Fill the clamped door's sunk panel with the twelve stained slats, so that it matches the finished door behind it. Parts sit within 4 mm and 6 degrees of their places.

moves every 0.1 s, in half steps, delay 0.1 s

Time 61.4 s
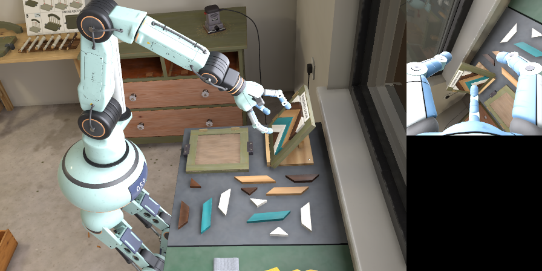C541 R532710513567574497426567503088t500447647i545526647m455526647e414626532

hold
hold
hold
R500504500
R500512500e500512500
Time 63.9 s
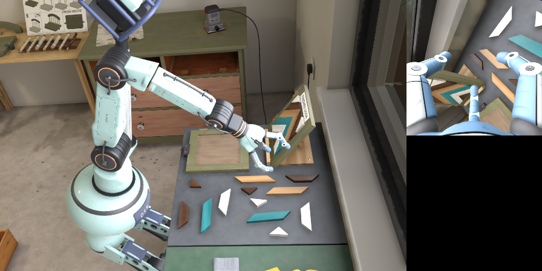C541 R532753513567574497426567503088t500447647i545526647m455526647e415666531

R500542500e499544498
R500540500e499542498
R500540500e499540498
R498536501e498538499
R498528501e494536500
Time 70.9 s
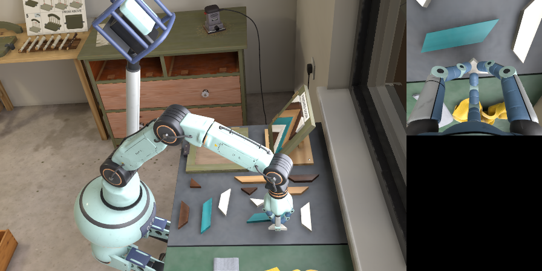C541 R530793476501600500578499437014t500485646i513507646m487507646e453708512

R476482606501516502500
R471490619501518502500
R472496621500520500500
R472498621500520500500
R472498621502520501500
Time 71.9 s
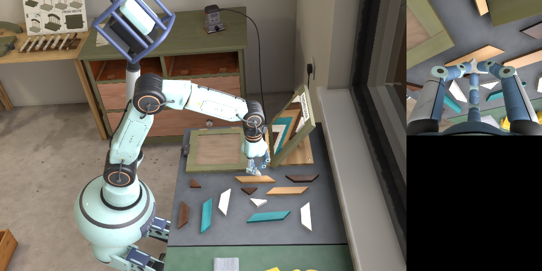C541 R516788538501600499551499414013t500485646i513507646m487507646e436692532

R472500621500520500500
R472500621502520499500
R472502621502520501500
R473504619502520501500
R475508618502520499500
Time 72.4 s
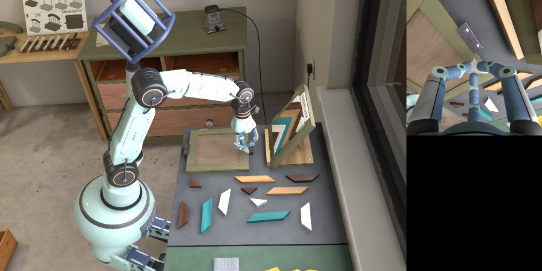C541 R509788571500600499534499406013t500485646i513507646m487507646e435692540

R477510603502518499500
R483512577502514499500
R488512551502510499500
R494508531
R497504513
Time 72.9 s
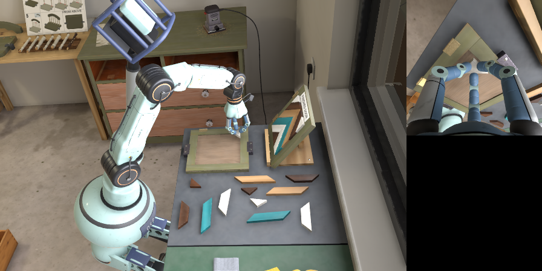C541 R504791596500600499520499402013t500485646i513507646m487507646e439694549

R499502504
hold
hold
hold
R499508498
R498516499500498500500
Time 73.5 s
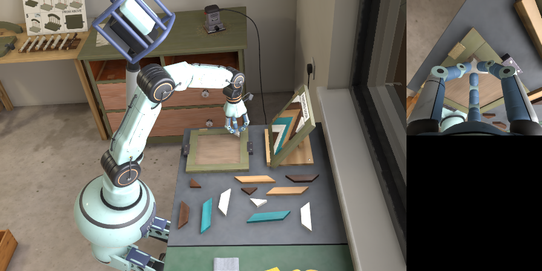C541 R503791598500600500520500402013t500485646i513507646m487507646e439694550

R498518501
R500514500
R500512500t500503499
R500510500i498499500
R501506502t500501502i502501504m498502504
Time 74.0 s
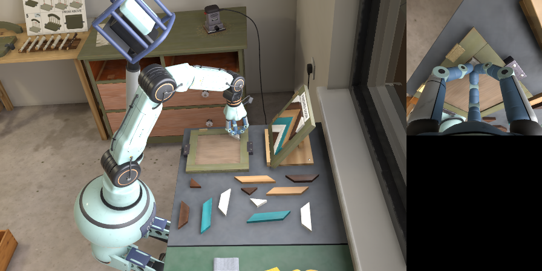C541 R503795597500600500520500402003t500489644i508504643m493504643e440695550

hold
Rt500501502i500500502m499501503
Rt500502501i498499501m502499501
R500500500t500504501i497498501m503498501
Ri496498500m504498500
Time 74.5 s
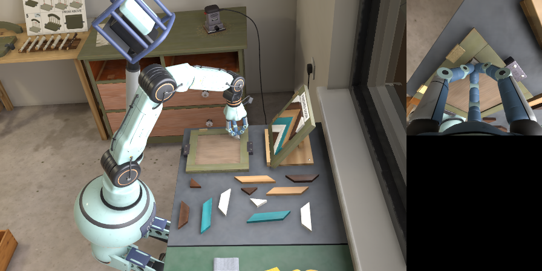C541 R503795598500600500520500402002t500492646i508504646m492505646e440695550

Ri497499500m503498500
Rt500505498i494496497m506496497
Rt500508496i490494494m510494494
hold
R500500500t500504497i494496496m506496496
R500494500t500494499i504502499m496502499
R500490500t500485499i512507499m488507499
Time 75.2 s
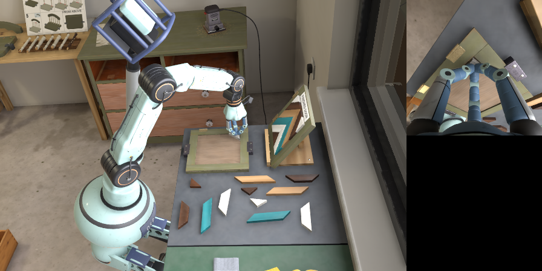C541 R503795598500600500520500402000t500493647i506504647m494504647e440695550

R500486500500498500500t500484500i514508500m486508500
R500486500500494500500
R500486500500494500500
R500488500500494500500
R499492498
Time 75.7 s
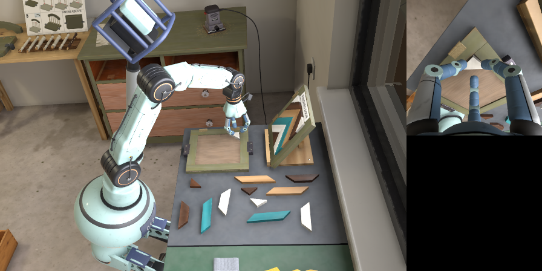C541 R503792598500600500524500403031t500476647i520511647m480512647e439694550

R498496499501498502500
hold
hold
R499508502504504493500
R497518503511506487500
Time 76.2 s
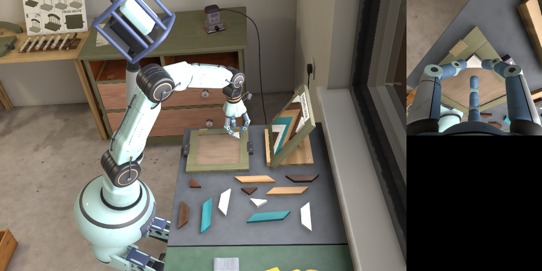C541 R503791598500600501525501403032t500476647i521512647m479512647e439694549

R496520501514506484500
R498520499514502484500
R500516500511500487500
R500512500508500492500
R503506503
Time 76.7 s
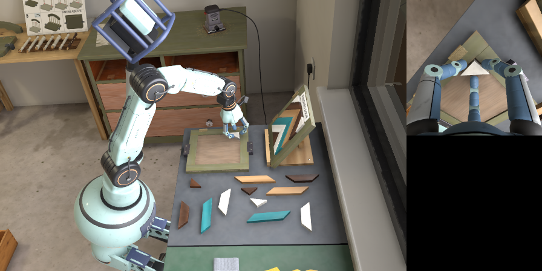C541 R503796598514598511523508403032t500476647i521512647m479512647e434691545

R505502505
R505502505
R505500505
hold
hold
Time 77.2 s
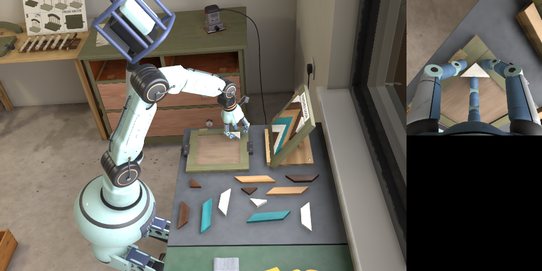C541 R504796599514598512523509403033t500476647i521512647m478513647e435692546

R500496500497500503500m502499499
R499490498493500506500
R500486500490500511500m502499499
R500482500489500513500m501500500
R501488502492500508500
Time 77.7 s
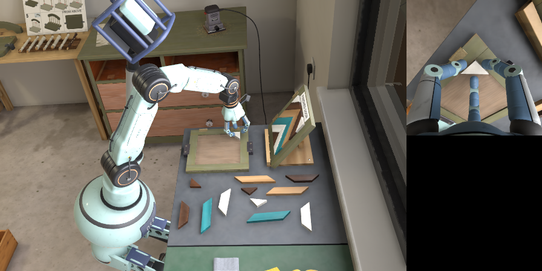C541 R504794599509599507522505403031t500476647i521512647m479512646e436692547

R501496502497500503500
R500500500
hold
R499500498
R501494489500502500500
R505486478
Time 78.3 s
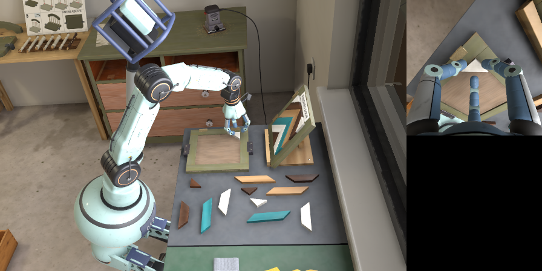C541 R504793599506600505522503403031t500476647i521512647m480512646e437693548

R507484457500506500500
R510488433499510502500
R514494410499512502500
R517496392499514502500
R518496386497516503500
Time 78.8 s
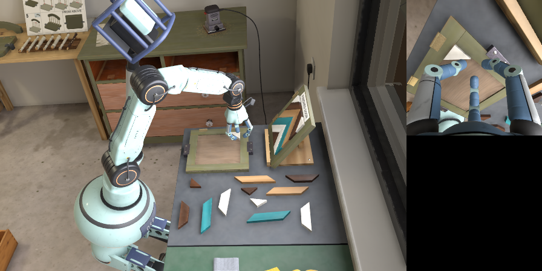C541 R506790584505600504515503401031t500476647i521512647m480512646e434691542

R515498384497516503500
R518500386497516503500
R517500384496516501500
R519500383496516501500
R519500383499518502500
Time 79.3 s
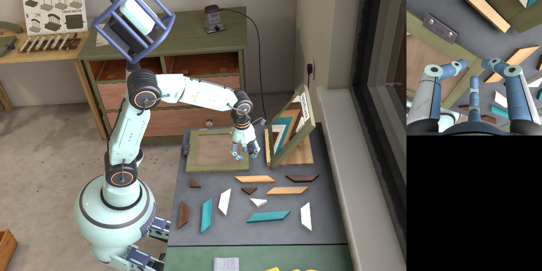C541 R510789553503600502500502400031t500476647i521512647m480512646e431690534

R519502383499518502500
R518504386497516503500
R518508386497514503500
R518512394497514503500
R512514412497512503500
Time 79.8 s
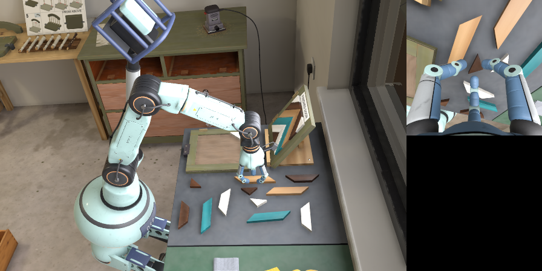C541 R515790521501600501485501401031t500476647i521512647m480512646e435692528

R509514438498508501500
R507512463498506499500
R504508483
R502504493
R499502498500500500500
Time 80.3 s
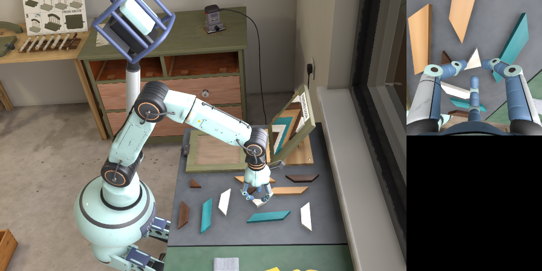C541 R517793506500600500478500403031t500476647i521512647m480512646e440695524

R500500500
hold
R501500502
R500508500
R502516499
R502520499
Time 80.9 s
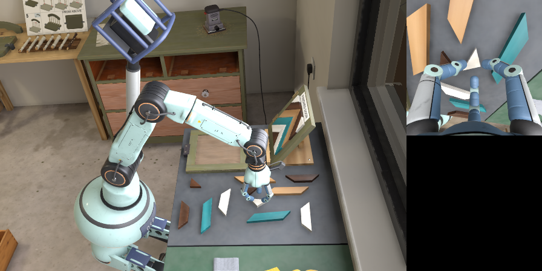C541 R517794505500600500478500403031t500476647i521512647m480512646e440695524

R502522499
R500518500
R500514500
hold
hold
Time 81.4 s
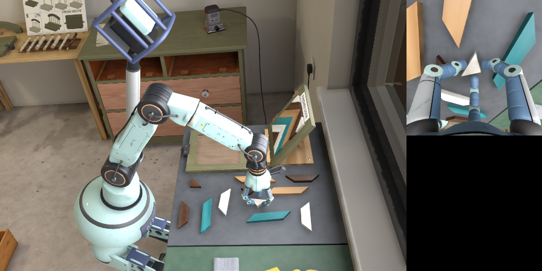C541 R517799505500600500478500403031t500476647i521512647m480512646e442696524

hold
Rt500505500i495497500m504497500
hold
Rt500505500
Rt500505500i495497500m504498500
Rt500505500i495497500m504498500
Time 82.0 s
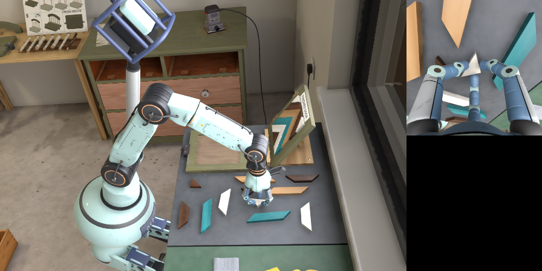C541 R517799505500600500478500403022t500481647i517509647m483510646e442697524

Rt500505500i495497500m504498500
Rt500500499i495497500m499500500
Rt500504498i495497497m505497498
Rt500507497i491495495m509495496
Rm509495496
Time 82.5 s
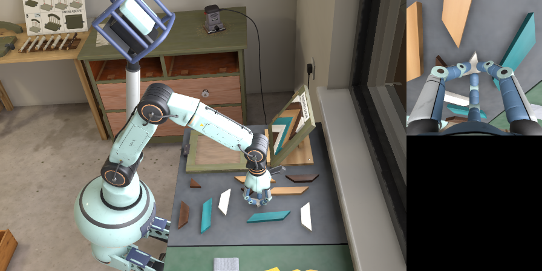C541 R517799505500600500478500403013t500485646i511506647m485508647e442696524

hold
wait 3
R499498498
R499492498
R497478505500498500500
R494464516500494500500
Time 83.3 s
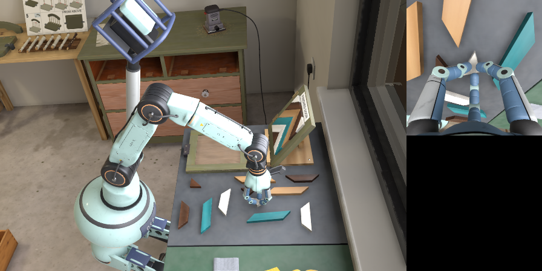C541 R517798505500600500478500403012t500486647i511506646m486509647e442696524

R490458534500484500500
R485462554500472500500
R476472576500462500500
R470482599500450500500
R467492610501444502500
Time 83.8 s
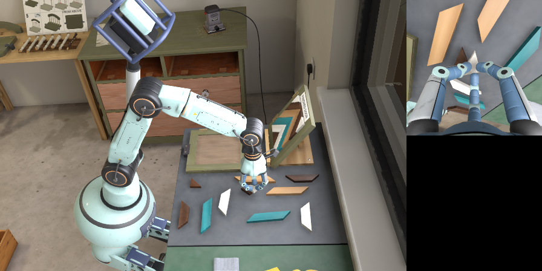C541 R514789517501600499497499400012t500486647i511506646m486509647e434691528

R465498612501442502500
R465504612502444501500
R465508610502444501500
R471512596502452501500
R479512572501462502500
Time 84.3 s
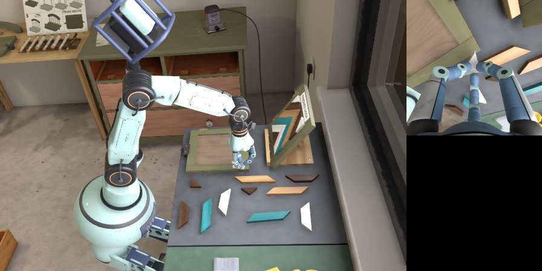C541 R505789547500600499548499412012t500486647i511506646m486509647e428688533

R485512547501476502500
R491508527502486499500
R497506513
R499502504
hold
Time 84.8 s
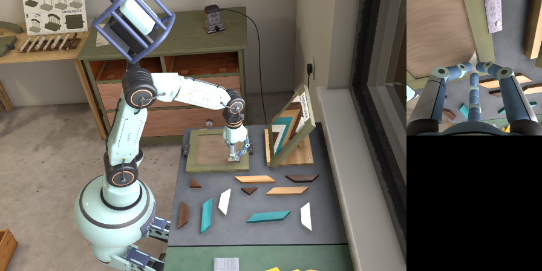C541 R501791559500600499566499425012t500486647i511506646m486509647e428688535

hold
R502506501498500501500
R503512503
R501514504498498501500
R500514500
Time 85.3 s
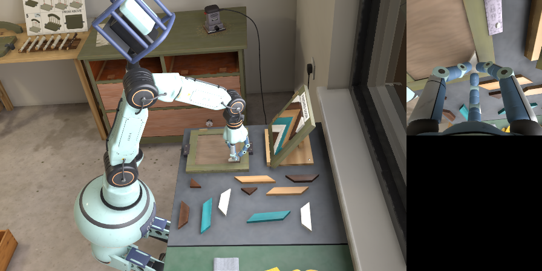C541 R502793560500600499566499425012t500486647i511506646m486509647e429689536

R500512500
R500510500
R501506498
hold
hold
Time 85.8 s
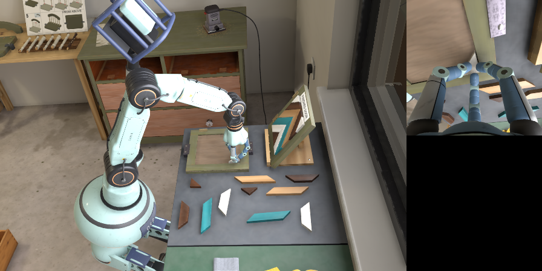C541 R502796560500600498566499425012t500486647i511506646m486509647e431689536

hold
Rt500504498i495497497m506496497
Rt500494499i505503499m498501498
Rt500484500i515509500m488506500
Rt500481500i519511501m484509500
hold
